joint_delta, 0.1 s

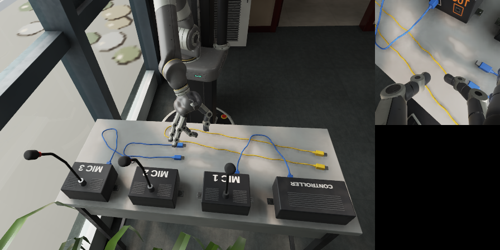R joints 14 12 28 138 48 22 4, 464 187 72, 23 41 -88, 70 -70 -14, 28, tips 0 -27 176, 30 124 157, 0 25 178, -30 124 157. Torso joints 655. Base. Camera 1075 400 831, -61 -27 -74, -32 95 -8

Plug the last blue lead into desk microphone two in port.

R475521489474477492536501t500501499i500500500m500500500r500500500
